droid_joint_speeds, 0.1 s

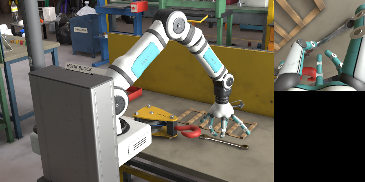R joints 18 46 93 0 41 163, 610 -173 50, 0 0 -100, -100 1 0, 34, tips 0 -25 147, 112 -36 129, 15 21 147, -15 20 147, -113 -37 129. Torso joints 697. Base. Camera -803 -788 833, 74 57 -35, 59 -80 -4

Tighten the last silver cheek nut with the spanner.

[-0.02, 0.16, -0.07, -0.02, -0.08, -0.06, 0.78, 0.000, 0.000, 0.000, 0.000, 0.000, 0.000, 0.000, 0.000, 0.000, 0.000, 0.000, 0.000, 0.000, 0.000, 0.000, -0.001, 0.000, 0.000, 0.00]
